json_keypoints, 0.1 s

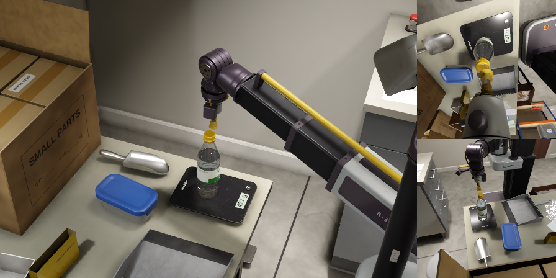R 343 659 259, 0 0 -100, 0 -100 0, 40. Camera -874 255 1306, 72 25 -65, 34 -94 2
{"arm": {"points": [343.2, 658.8, 379.3, 343.3, 688.7, 259.3, 343.3, 628.7, 259.3]}}

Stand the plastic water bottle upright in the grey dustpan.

{"arm": {"points": [342.5, 661.0, 375.1, 342.5, 671.0, 255.1, 342.5, 651.0, 255.1]}}
